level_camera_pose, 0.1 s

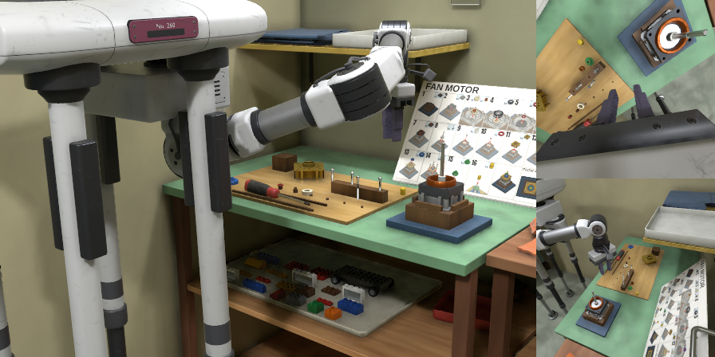R 276 332 1545, 0 100 -1, 36 -1 -93, 28. Base. Camera 1309, -1 27 96, 100 2 0
R569583636500600499536499407028 B500500500

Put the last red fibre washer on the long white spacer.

R558589645499600499536500407028
